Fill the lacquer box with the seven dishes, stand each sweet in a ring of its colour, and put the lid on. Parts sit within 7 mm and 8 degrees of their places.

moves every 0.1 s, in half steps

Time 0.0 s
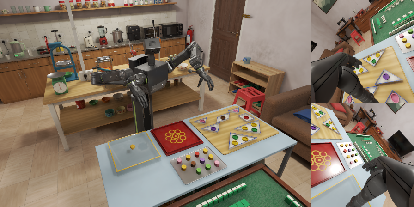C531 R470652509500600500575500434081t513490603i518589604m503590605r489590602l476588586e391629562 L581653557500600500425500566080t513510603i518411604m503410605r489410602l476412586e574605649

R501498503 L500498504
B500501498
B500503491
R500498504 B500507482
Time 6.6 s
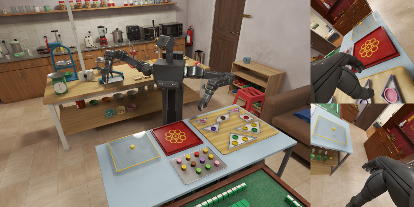C531 R397651612500600500474500403081t513490603i518589604m503590605r489590602l476588586e410629705 L584698560499600499571501570048t513491605i520430605m505431605r492466556l482467550e648668632

L635564538501522498500e491542611
L635564538501522498500e493514597
L635564538501522498500e492502583
L635566538501522498500e495488568
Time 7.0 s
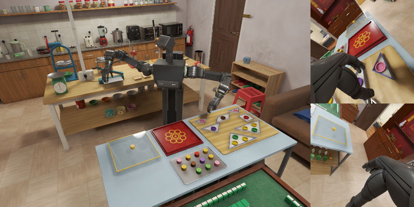C531 R397651612500600500474500403081t513490603i518589604m503590605r489590602l476588586e410630705 L604708566499600500579501561048t513491605i520430605m505431605r492466556l482467550e647674648

L633568537501520498500e496484552
L623574533501518498500e500474533
L608572528501516498500e503476518
L579560522499512497500e503482507
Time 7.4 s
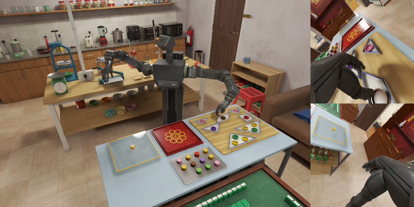C531 R397651612500600500474500403081t513490603i518589604m503590605r489590602l476588586e410630705 L623719572499600500585501553048t513491605i520430605m505431605r492466556l482467550e647671655

L551540513e501494503
L526522507e500498500
hold
hold
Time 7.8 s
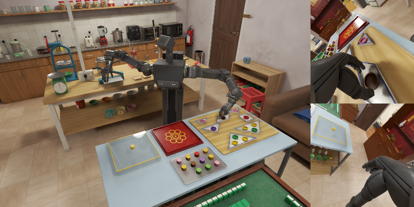C531 R397651612500600500474500403081t513490603i518589604m503590605r489590602l476588586e410629705 L630724573500600499587500550048t513491605i520430605m505431605r492466556l482467550e647670655

hold
hold
L497502501
L497506501502502501500
L497516501
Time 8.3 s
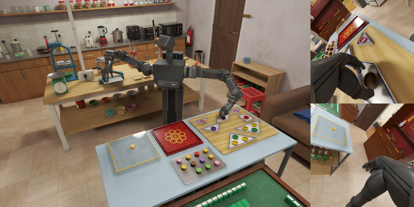C531 R397651612500600500474500403081t513490603i518589604m503590605r489590602l476588586e410629705 L630725573500600500587500550048t513491605i520430605m505431605r492466556l482467550e647670655

L499522502
L499526502
L499526502
L500520500
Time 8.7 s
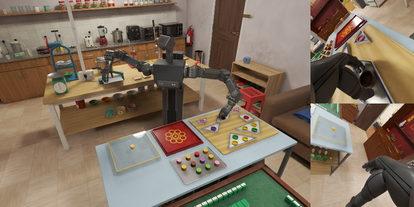C531 R397651612500600500474500403081t513490603i518589604m503590605r489590602l476588586e410629705 L630729574500600500587500549048t513491605i520430605m505431605r492466556l482467550e647670654

hold
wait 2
Lt500497500i500503500m500503500
Lt500495500i500505500m500505500
Li500505500
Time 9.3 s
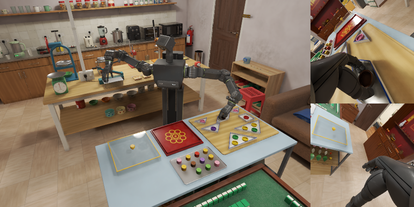C531 R397651612500600500474500403081t513490603i518589604m503590605r489590602l476588586e410629705 L630729573500600500587500549043t513489605i520433605m505433605r492466556l482467550e647671654

Lt500495500i500505500m500505500
Li500505500m500505500
Lt500496500i500501500m500505500
Lt500495499i500502499m500502499r500500499
Lt501485497i499506499m500505498r500500498l500500499
Lt501477494i499511498m500509497r500500497l500500498
Lt502476494i499511498m500511497
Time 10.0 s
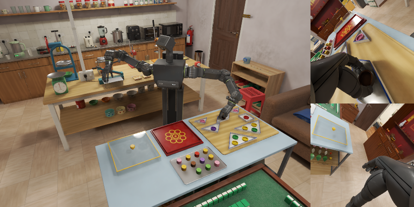C531 R397651612500600500474500403081t513490603i518589604m503590605r489590602l476588586e410629705 L630730574500600500587500549034t513485604i520437605m505437605r492466554l482467549e647671654

Lt502476494i499513498m499513497r500500498l500500498
Li498513497m499513496r500500498l501500498
Lr500500498
Lr500500498l500500498
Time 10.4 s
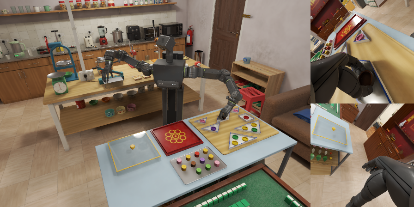C531 R397651612500600500474500403081t513490603i518589604m503590605r489590602l476588586e410629705 L630730573500600500587500549034t513485604i520438605m505438605r492466551l483467546e647671654

hold
Lm500511497r500500498l500500498
hold
Lr500499498l501501501
hold
Lt501475493
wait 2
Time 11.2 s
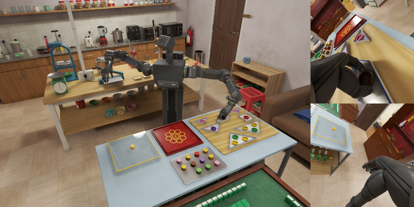C531 R397651612500600500474500403081t513490603i518589604m503590605r489590602l476588586e410629705 L630730573500600500587500549034t513485604i519438605m505438605r492466548l483468546e647671654

hold
hold
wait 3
L500494500
L500484500
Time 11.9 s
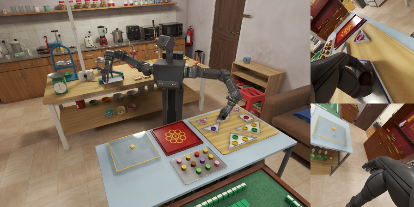C531 R397651612500600500474500403081t513490603i518589604m503590605r489590602l476588586e410629705 L630729573500600500587500549034t512485604i519438605m505438605r492466548l483468546e647671654

L500464500
L499446502
L493440500
L481446497
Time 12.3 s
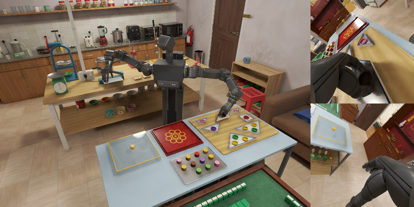C531 R398651612500600500474500403081t513490603i518589604m503590605r489590602l476588586e410629705 L629722573500600500587500549034t512485604i519438605m505438605r492466548l483468546e647669655

L453464489e506476490
L422480481e509472478
L390492472e512472463
L368496469e511478445
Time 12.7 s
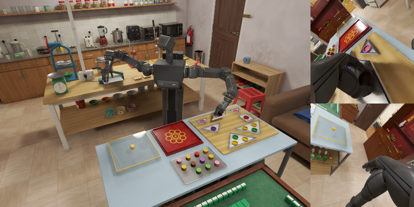C531 R398651612500600500474500403081t513490603i518589604m503590605r489590602l476588586e410630705 L617719570500600501587499549034t512485604i519438605m505438605r492466548l483468546e648665652

L353498466e510482428
L347498465
L344498465
L344498465
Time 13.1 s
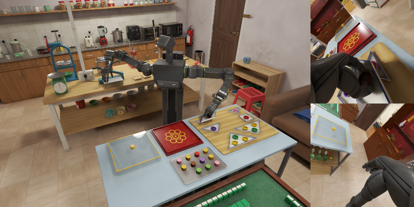C531 R397651612500600500474500403081t513490603i518589604m503590605r489590602l476588586e410630705 L594718564501600501587499549034t512485604i519438605m505438605r492466548l483468546e650662639

L343498467
L344498465
L344498465
L344498465
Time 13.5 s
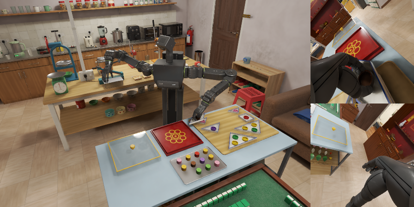C531 R397651612500600500474500403081t513490603i518589604m503590605r489590602l476588586e410630705 L570719558501600501587499549034t512485604i519438605m505438605r492466548l483468546e647657617

L344498465e428470341
L344498465e411470346
L344500465e393476351
L346504466497500501500e387482364
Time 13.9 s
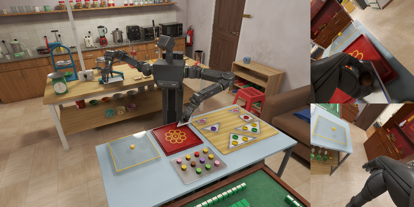C531 R397652612500600500474500403081t513490603i518589604m503590605r489590602l476588586e410629705 L546719552500600501587499549034t512485604i519438605m505438605r492466548l483468546e635653592

L357510468e386496385
L373516472e392502405
L407518479e418508436
L440514486e446508461
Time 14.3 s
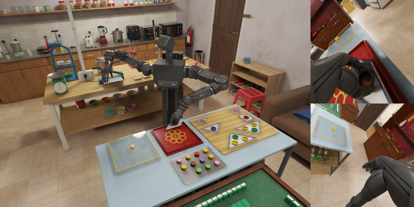C531 R397652612500600500474500403081t513490603i518589604m503590605r489590602l476588586e410629706 L527721548501600501587499549034t512485604i519438605m505438605r492466548l483468546e618652576

Le470506481
hold
hold
L500498500
hold
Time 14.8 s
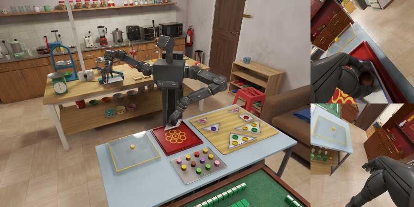C531 R397651612500600500474500403081t513490603i518589604m503590605r489590602l476588586e410630705 L525722547500600500587500549034t512485604i519438605m505438605r492466548l483468546e614653574

hold
L500500500499498502500
L500502500496498502500
L500508500
L500512500
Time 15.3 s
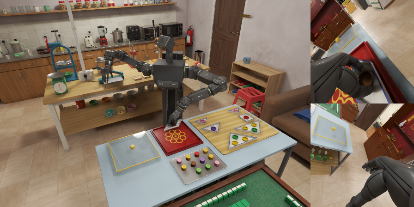C531 R397652612500600500474500403081t513490603i518589604m503590605r489590602l476588586e410630705 L524723547499600499587501550034t512485604i519438605m505438605r492466548l483468546e614654574

L502518501
L501520503
L502522504
L500520504
